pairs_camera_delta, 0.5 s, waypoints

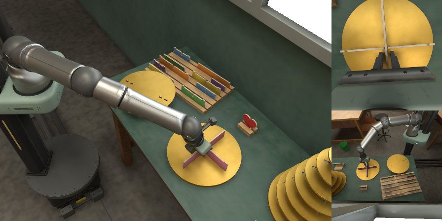R 138 157 1195, 26 45 86, 66 57 -49, 20. Base. Camera 1054, 0 -65 -76

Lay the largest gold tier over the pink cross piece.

position x=+0 y=-16 z=-18 rotation rx=+0.0 ry=+0.0 rz=+0.1 | base forward=+0 left=+0 turn_left=+0.0
